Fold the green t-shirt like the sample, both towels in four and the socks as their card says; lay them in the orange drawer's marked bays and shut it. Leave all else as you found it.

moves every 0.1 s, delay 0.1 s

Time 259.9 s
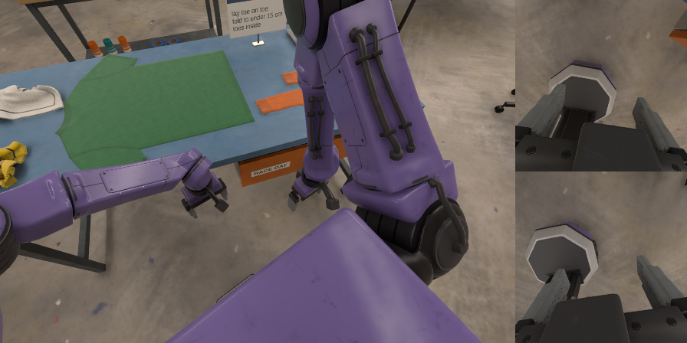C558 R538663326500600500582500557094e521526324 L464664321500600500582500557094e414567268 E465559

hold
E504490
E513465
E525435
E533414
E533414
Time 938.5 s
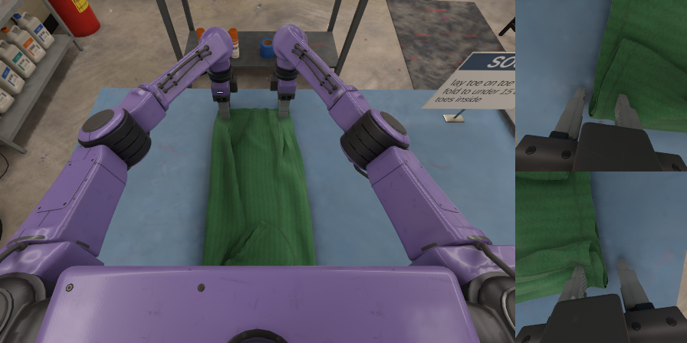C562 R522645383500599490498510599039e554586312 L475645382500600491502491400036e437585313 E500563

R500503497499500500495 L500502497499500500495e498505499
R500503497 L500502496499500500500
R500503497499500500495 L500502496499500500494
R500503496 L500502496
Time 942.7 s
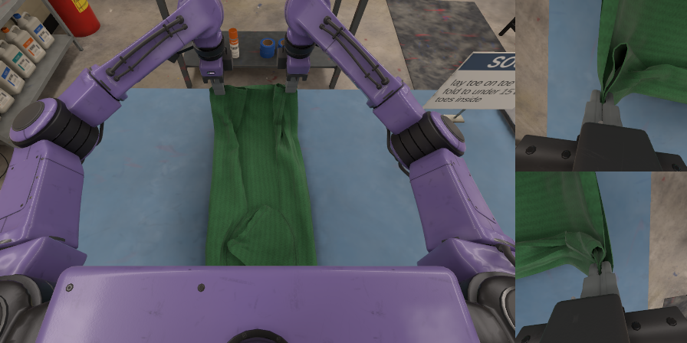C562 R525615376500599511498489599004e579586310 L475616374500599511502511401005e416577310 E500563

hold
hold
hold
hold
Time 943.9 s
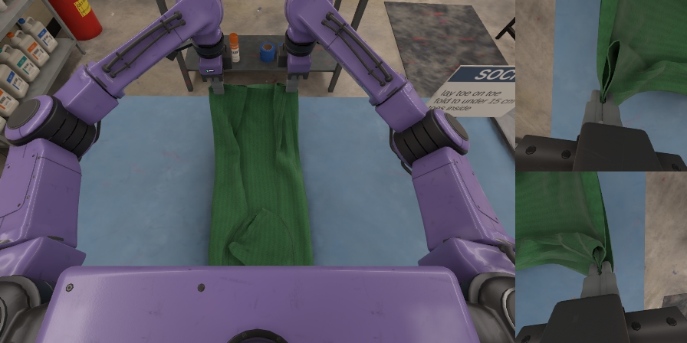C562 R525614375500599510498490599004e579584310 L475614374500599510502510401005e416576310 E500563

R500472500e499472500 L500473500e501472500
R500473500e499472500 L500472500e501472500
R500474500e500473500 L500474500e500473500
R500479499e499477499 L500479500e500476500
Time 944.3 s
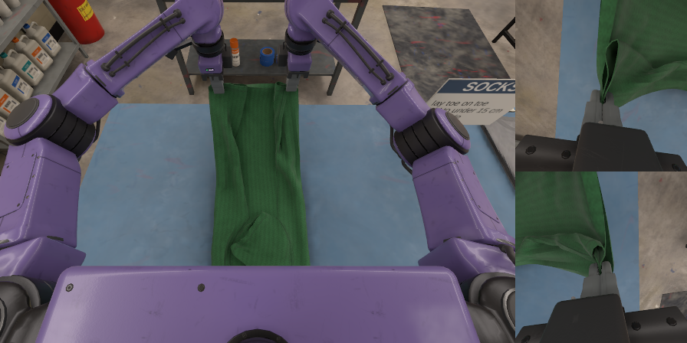C562 R525613375500599510498490599004e579584310 L475614373500600510502510401005e416576310 E500563

R500487499 L500487500
L500494500
hold
L500499500
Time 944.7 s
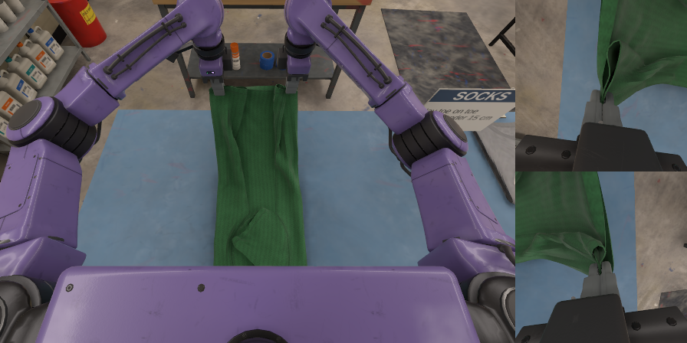C562 R524615375500599510498490599004e579586310 L475615374500599510502510401005e416577310 E500563

hold
hold
hold
R500499500
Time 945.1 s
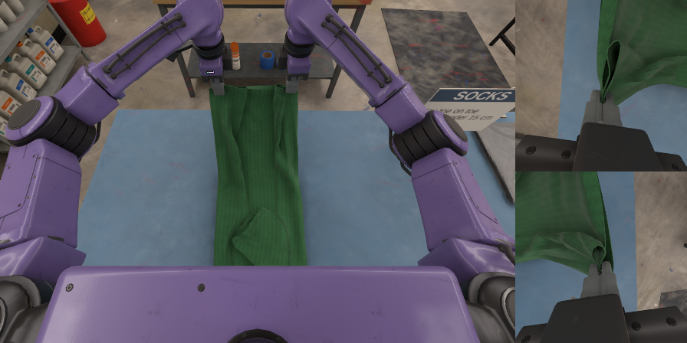C562 R525615375500599510498490599004e579585310 L475615373500599510502510401005e416576310 E500563

B497500500
B489500500
B475500500
B461500500
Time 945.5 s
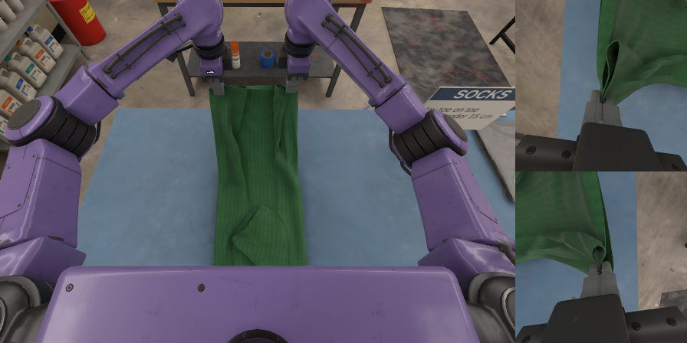C563 R525616375500600510498490600004e579585310 L475616373500600509502509400005e416576310 E500563

B450500500
B442500500
B436500500
B435500501
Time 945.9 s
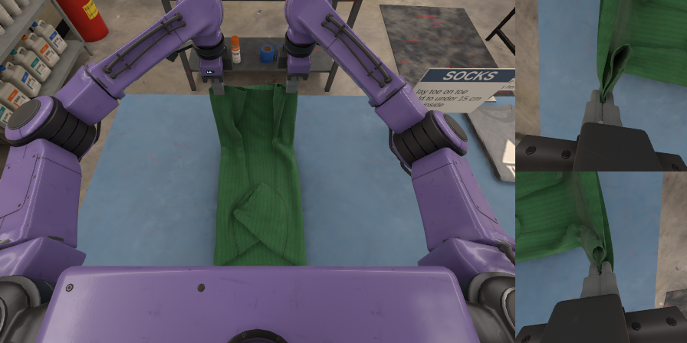C562 R525615375500599510498490599004e579585314 L475615374500599510502510401005e416576314 E500563

B437500501
B443500500
B451500500
B463500500
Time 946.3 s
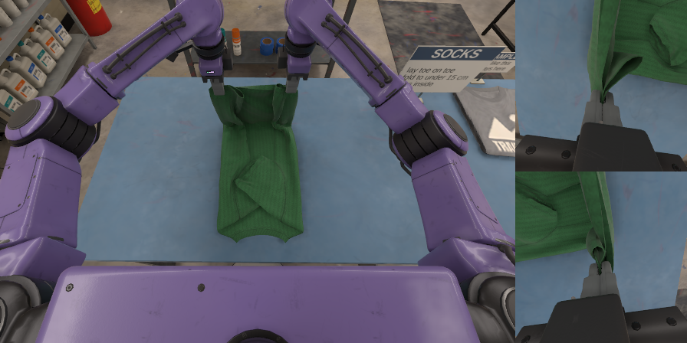C562 R525615375500599511498489599004e579585313 L475615374500599510502510401005e416576313 E500563

B476500500
hold
hold
hold
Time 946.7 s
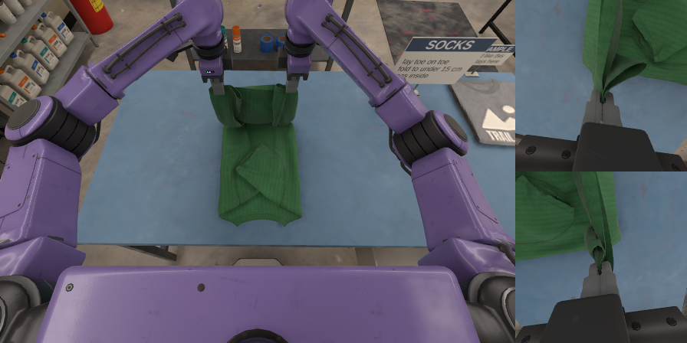C562 R525614376500599511498489599004e579585311 L475614374500599511502511401005e416576311 E500563

R500501501499500500500
hold
hold
hold
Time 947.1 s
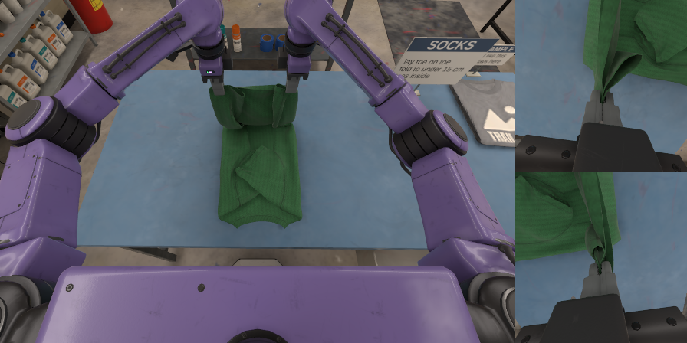C562 R525615375500600510498490600004e579585310 L475615374500599510502510401005e416576310 E500563

hold
hold
hold
hold
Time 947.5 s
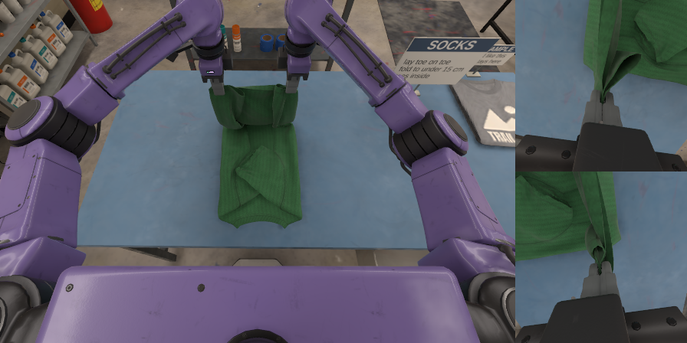C563 R525615375500600510498490600004e579585310 L475615373500600510502510401005e416576310 E500563

hold
hold
hold
R501503488 L501504488
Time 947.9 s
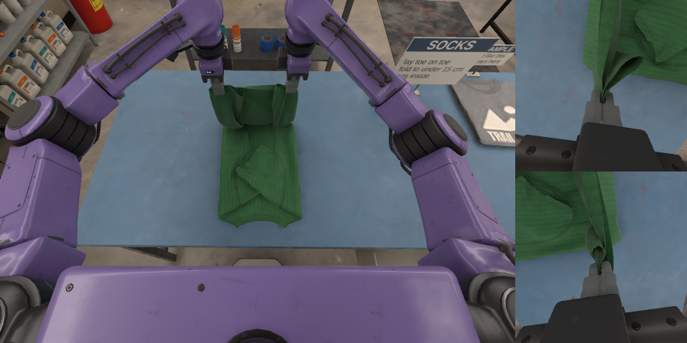C562 R525615375500600510498490600004e579585310 L475615374500599510502510401005e416576310 E500563

R501507474499500500500 L501507476
R502509464e525508491 L502509466499500500500
R503510461e524509490 L502509464
R503510462498500500500e523508490 L502510464498500500500e484506491
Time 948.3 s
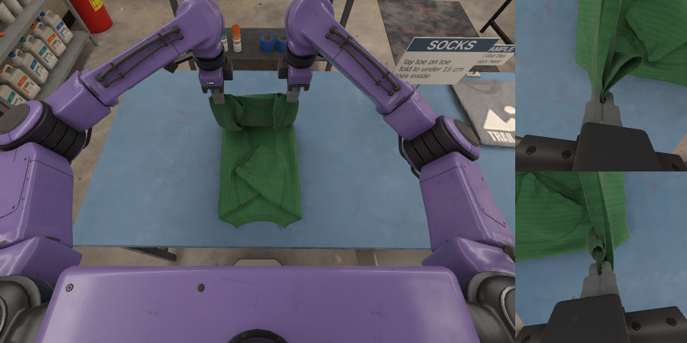C562 R525617367500600510498490599004e584587308 L475617366500599510502510401005e412577309 E500563

R503511463e522506490 L502511465e485506491
R502511463e520505490 L502511465e486505492
R502511463498500500500e519505489 L502511465498500500500e486504493
R502515463e517508489 L502515465e488506492
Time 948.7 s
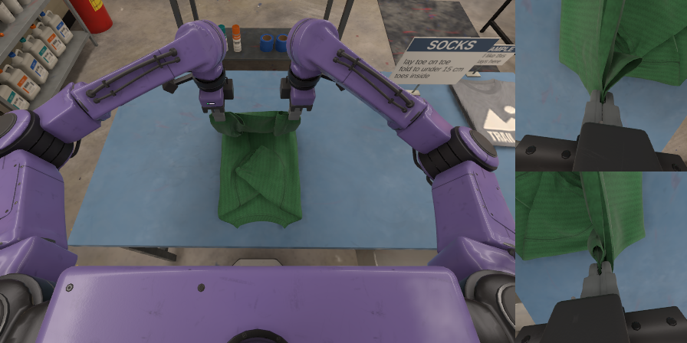C563 R526621354499600509498491600004e592589304 L476621353500600509502509400005e406579305 E500563

R502519466498500500500e515510489 L502520467498500500500e489509491
R502523468498500499500e513513488 L502524469e490511492
R502524470498500500500 L502524470498500500500e491511492
R502525470498500500500 L501525470e492512492
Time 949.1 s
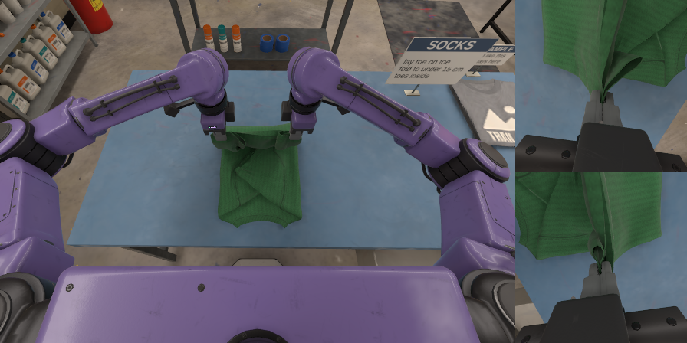C562 R526627342500600507498493600004e598593300 L477628342500600508502508400005e402582303 E500563

R502525469498500500500 L501524469498500500500e492511492
R502525469498500500500 L501525469e493512492
R502525469 L501525470e494512492
R502527471 L502527471499500500500e496515492
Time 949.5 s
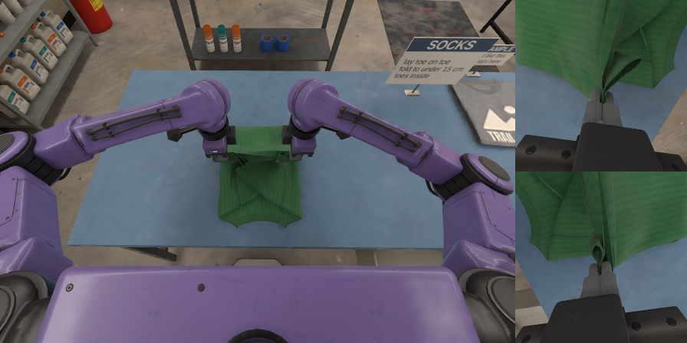C562 R527636332500600505498495600004e602598295 L477637331500600506502506400005e399586300 E500563

R502530472499500500500 L502530472e495516491
R502532473 L502532473e496517491
R502533474 L501533474e497516491
R502533474 L501533474e497518490
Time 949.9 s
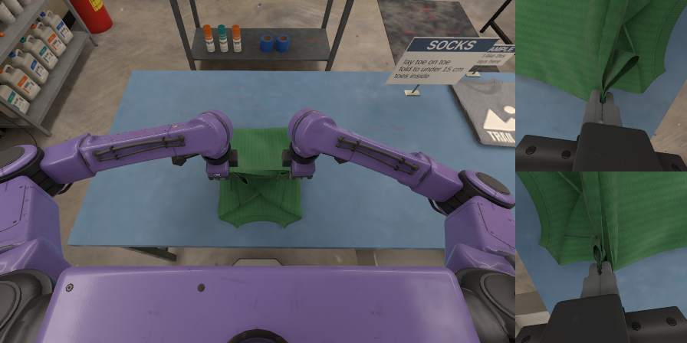C562 R528647322500600504498496600004e605604289 L478647322500600505502505400005e397591297 E500563

R502531474 L501532474e498518490
R501527478501500500500 L501528478501500500500e499516491
R501523483 L501523483e499513492
R500520486502500500500 L500519487502500500500
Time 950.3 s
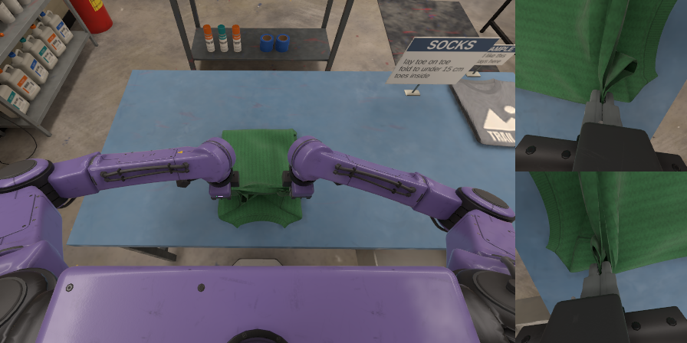C562 R528657313500600505498495600004e607609283 L478658313500600506502506400005e396597293 E500563

R500519488502500500500 L500518488503500500500
R500518488503500500500 L500518488503500500500
R501517489503500500500 L500517488503500500500
R501511491 L500512492
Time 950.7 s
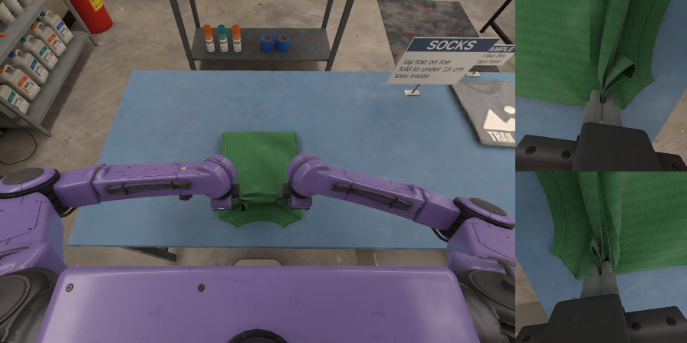C562 R528664309500600508498492600004e608612279 L478665309500600509502509400005e396601291 E500563

hold
R500501499 L500501499
hold
hold
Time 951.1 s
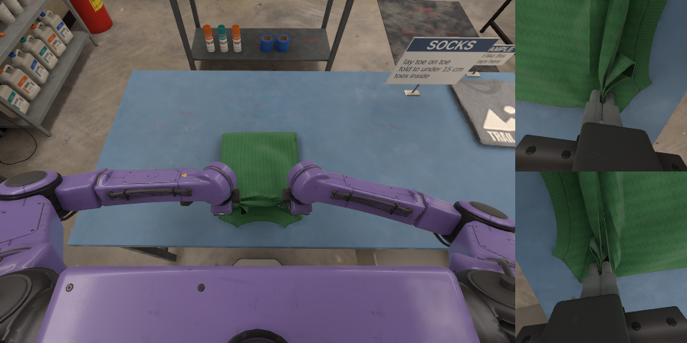C562 R528666307500600509499491600004e609613277 L478667308500599510502510401005e396602290 E500563

hold
R500503499 L500503500
R500505499500500500511 L500506500500500500510
R500506496 L500506497
R500503494500500500515 L500503494500500500515
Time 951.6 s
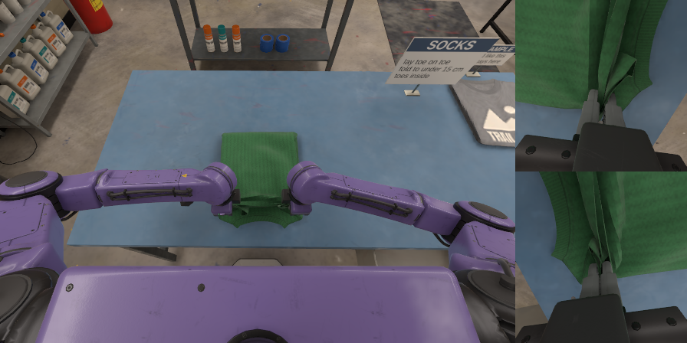C562 R528667307500600509499491600015e609613277 L478668308500599510502510401015e396602290 E500563

R500502492e501503495 L500501492e500504497
R500499491500500500507 L500499491500500500507e499504496
R501492493 L500492493
R501484495500500500507 L499484495500500500507
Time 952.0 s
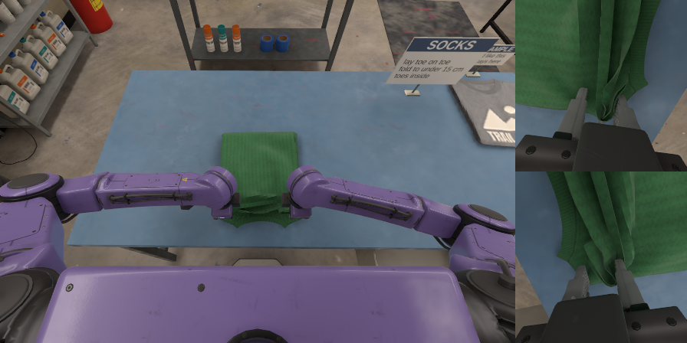C562 R528668305499600509498491600037e609614276 L478669305500600510502510401037e396603289 E500563

R501478497 L499478497
R502478499500500500513e502493505 L499478499500500500513
R502485504 L499485504499500500500
R502493510499500500513 L498493510499500500513
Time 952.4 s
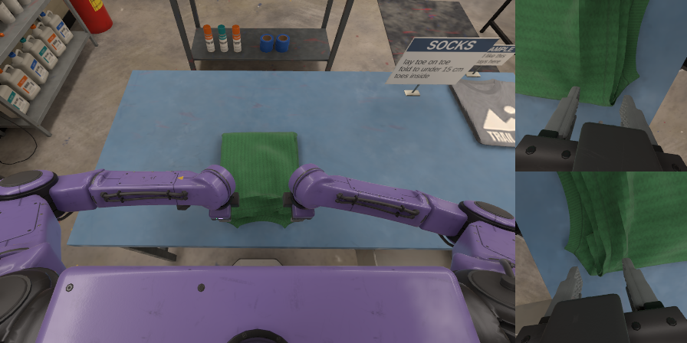C562 R529662303499600509498491600057e610611277 L478662304500599510502510401057e394600290 E500563

R501500515 L497500515498500500500
R501503516498500500500 L497503516e501501500
R501509512 L498509512e501505498
R501514506 L499514505e502507497
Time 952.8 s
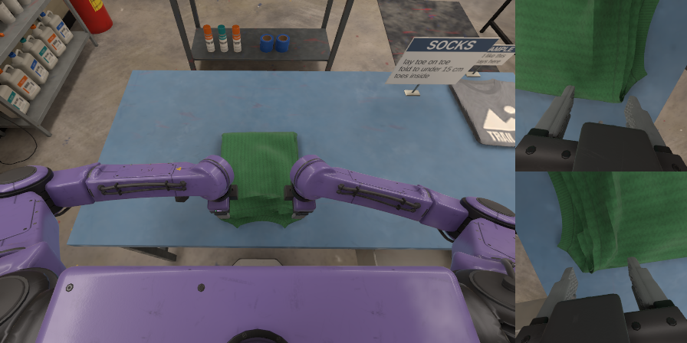C562 R529660308499600508498492600070e610610279 L477661308500600508502508400070e394599291 E500563

R500518501 L500518501e502509496
R500519499 L500519499
R500514494 L500514495
R500507490501500500500e502504492 L500508490501500500497
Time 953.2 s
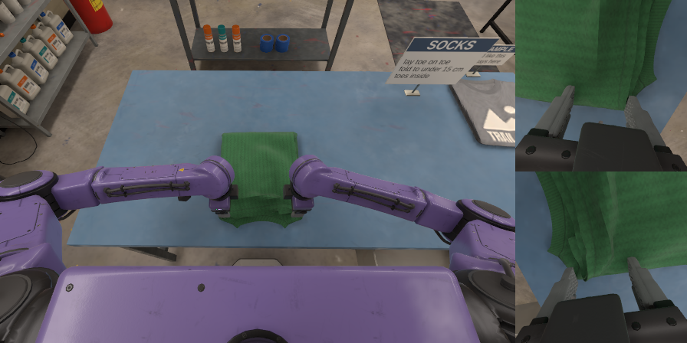C562 R529666309500600507498493600070e609612278 L477666310500600508502508400070e395602290 E500563

R501503485e503503492 L501503485501500500509
R501501483501500500497e503503492 L501501483
R501501483501500500500e504501493 L501501483501500500500
R500501485e503501494 L500501485
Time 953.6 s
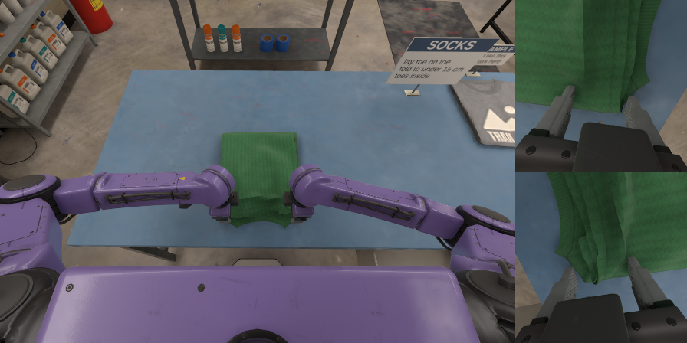C562 R530668305500600508498492600068e610613275 L477668305500600509502509400069e395603288 E500563

R500501490501500500500 L500501489
hold
hold
hold
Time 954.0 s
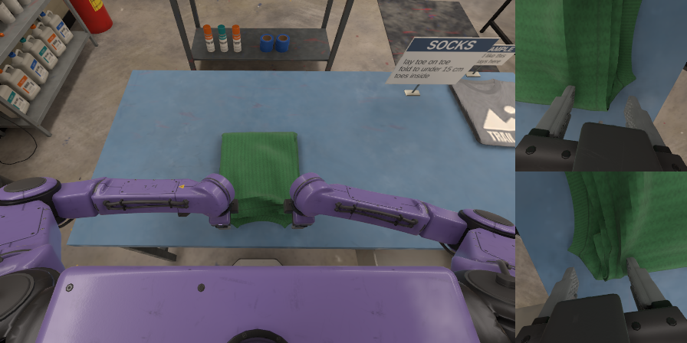C562 R530668301499600509498491600067e611613273 L477669301500600510502510400069e394604288 E500563

hold
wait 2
R500503500503500500500 L500503501503500500497
R500506500505500500500 L500506501506500500500
R500509500507500500500 L500509501508500500500
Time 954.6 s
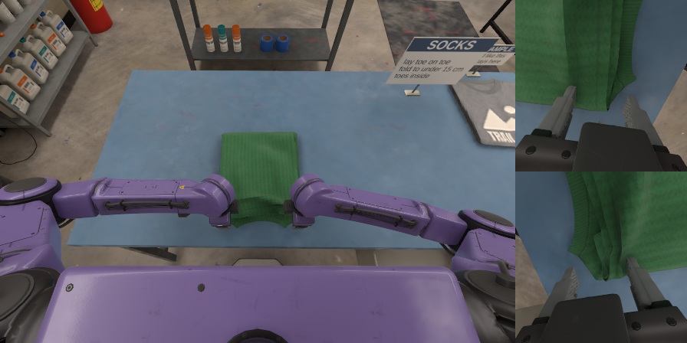C562 R530669301500599511498489599067e611613273 L477669301500599511502511401066e394604287 E500563

R500508501508500500500 L500508500508500500500
L500506500
R500503500
R500501500 L500503500
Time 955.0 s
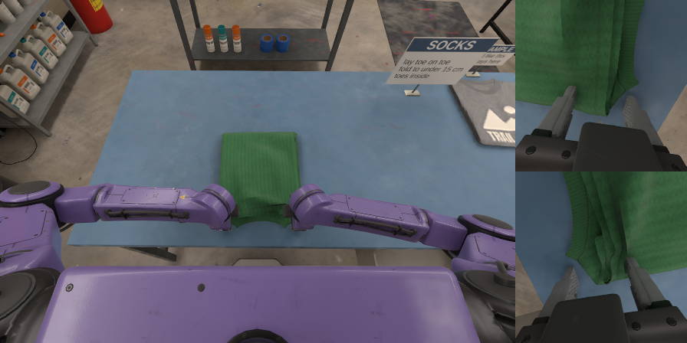C562 R530671301500598519498481598067e612614271 L477671302500598519502519402066e394605287 E500563

hold
L500503500501500500500
hold
hold
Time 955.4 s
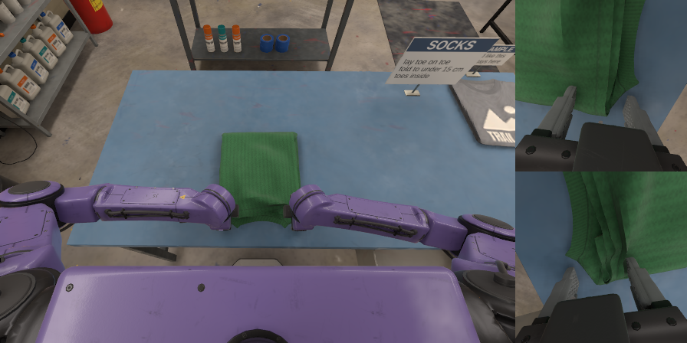C562 R530671301500598519498481598067e612614271 L477671302500598519502519402066e394605287 E500563

R500501502501500500493 L500503501502500500495
R500501503503500500488 L500503503503500500490
R500501504503500500500 L499503506504500500500
R500501504503500500494 L500503506504500500494
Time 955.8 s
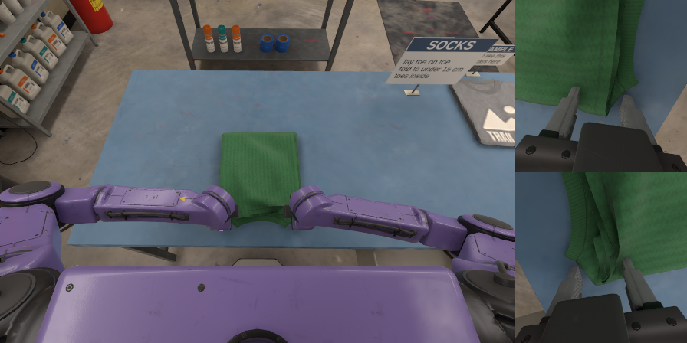C562 R530671302500598521498479598056e612614272 L477671302500598521501521402056e394605287 E500563

R500501505503500500500 L500503507504500500500
R500501505503500500495 L500503507504500500494
R500502505503500500500 L500504508505499500500e500505496
R500501505503500500495 L500503506504499500496
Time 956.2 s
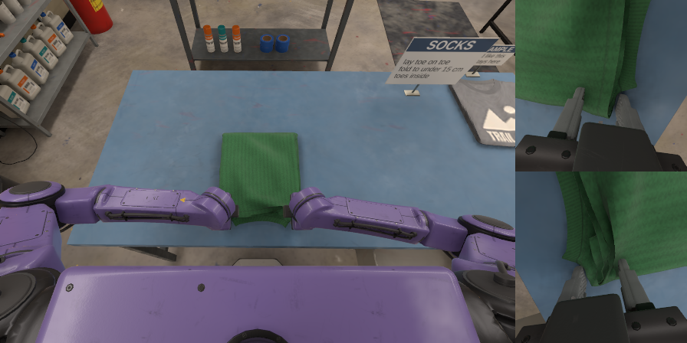C562 R530671303500597524498476597045e612614271 L477671303500597524501524403045e394605287 E500563

R500502506504500500500e500503496 L500504507505499500500
R500501505504500500495 L500504507504500500494
R500502505504500500500 L500504508505500500500
R500502505503500500495 L501503507504500500495
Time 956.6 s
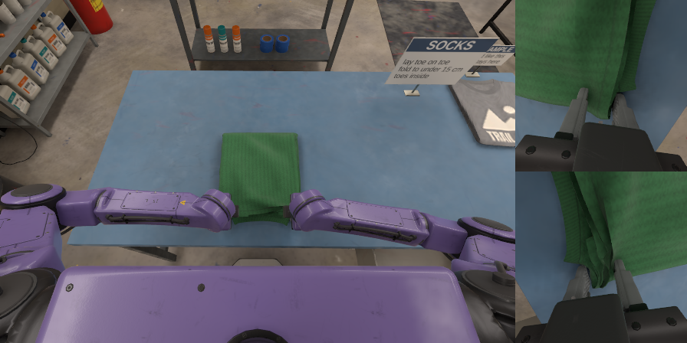C562 R530671304500596528498472596036e612615271 L477671304499596528501528404036e394607286 E500563

R500502505503500501500 L500504507504500500500
R500501505502500501495 L501503506503500500495
R500502506502500500500 L501504507503499500500
R500501505502500500495 L501503506503499500495
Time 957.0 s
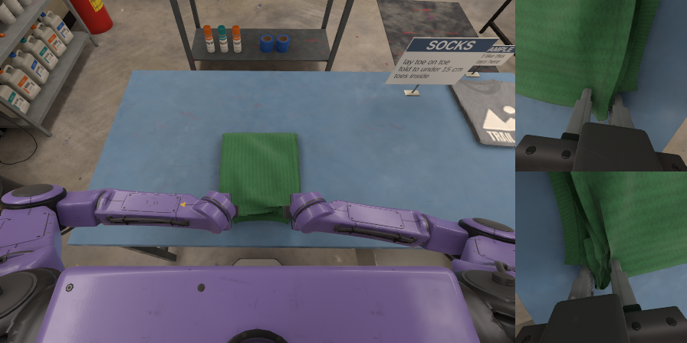C562 R530671305499595531498469595027e612615270 L477671305499595531501531405027e394607286 E500563

R500501505 L501503507
R500501504501500500490 L501503505502500499490
R500501504501500500490 L500503506
R500502504500501500493 L500503504501500500492
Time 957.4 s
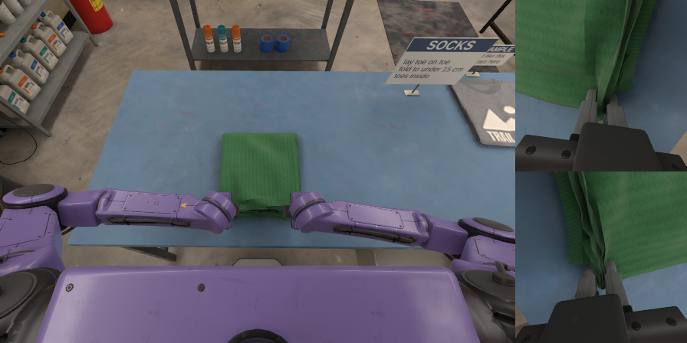C562 R530671306499594533498467594015e612615270 L477672307499594534502534406015e395607286 E500563

R500502504500501500493 L499503504500500500493
R500503504500500500494 L500504503499500500494
R501503504500500500494 L500504502499500500494
R501503503499500499495 L500504502499500500495
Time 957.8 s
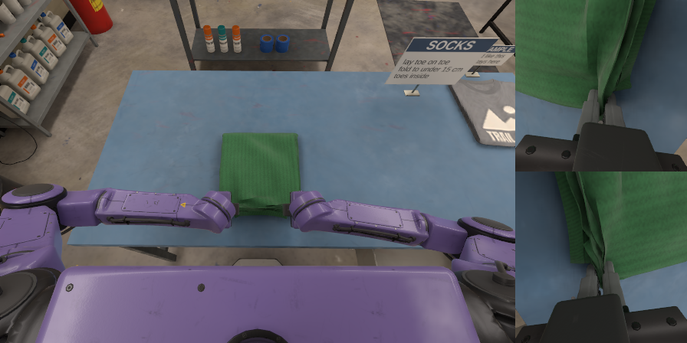C562 R529671307499594534499466594010e612615271 L477671308500594535502535406010e394607286 E500563

R501503502499500499495
R500503502499500499495
hold
hold
hold
